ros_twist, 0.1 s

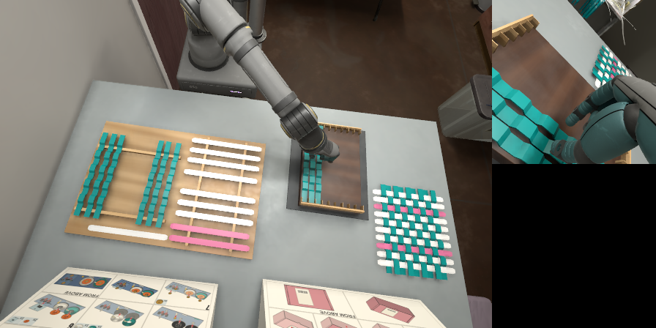R 444 383 65, 0 0 -100, 10 100 0, 11, tips 13 23 104, 13 57 105, 6 37 62. Base. Camera 708 170 690, -33 1 -94, -10 99 5

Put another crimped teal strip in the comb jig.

twist: {linear: {x: 0.036, y: -0.230, z: 0.022}, angular: {x: 0.00, y: -0.01, z: -1.21}}
gripper: {position: 0.012}
thumb: {thumb_x: 0.001, thumb_y: -0.012, thumb_z: 0.000}
index: {index_x: 0.000, index_y: 0.000, index_z: 0.000}
middle: {middle_x: 0.000, middle_y: 0.000, middle_z: 0.000}
cmd_vel: {linear: {x: 0.000, y: 0.000}, angular: {z: 0.00}}
